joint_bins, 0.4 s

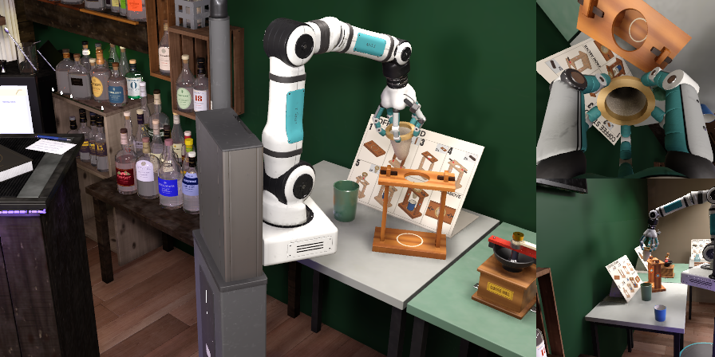R joints -22 -6 115 0 58 -103, 481 176 350, 22 10 -97, -57 82 -4, 83, tips 0 -48 146, 46 -15 146, 29 40 146, -29 40 146, -46 -15 147. Torso joints 644. Base. Camera -513 -1512 1110, 29 85 -43, 95 -32 1

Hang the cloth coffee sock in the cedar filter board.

160 143 97 127 179 179 109 128 128 128 128 128 128 128 128 128 128 128 128 128 128 128 128 128 128 128
